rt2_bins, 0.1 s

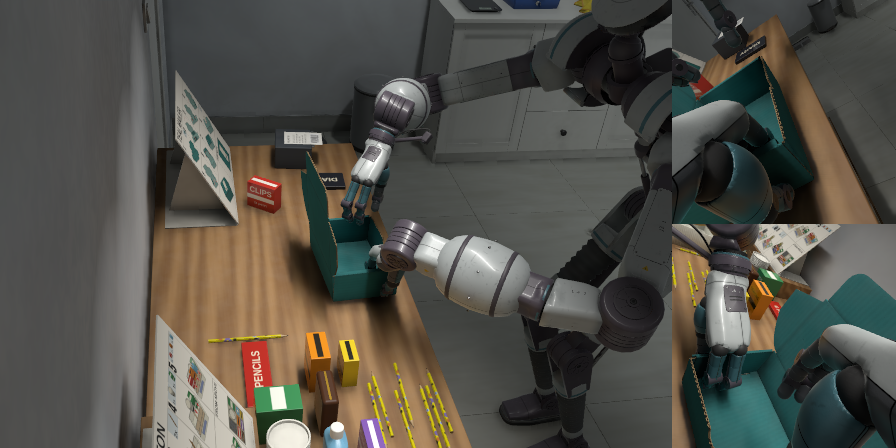R 709 -17 154, 7 8 -99, 73 67 11, 68, tips 22 10 154, 29 94 155, 6 102 155. L 697 144 31, 0 0 -100, -7 100 0, 5, tips 23 -60 148, 30 -84 154, 6 -86 153. Base. Camera 1208 1431 1147, -23 -79 -56, -97 24 7

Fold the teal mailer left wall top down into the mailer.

0 132 135 127 132 125 140 125 128 130 128 128 127 128 128 127 128 128 128 128 128 128 128 255 129 127 128 128 128 128 128 128 128 128 128 128
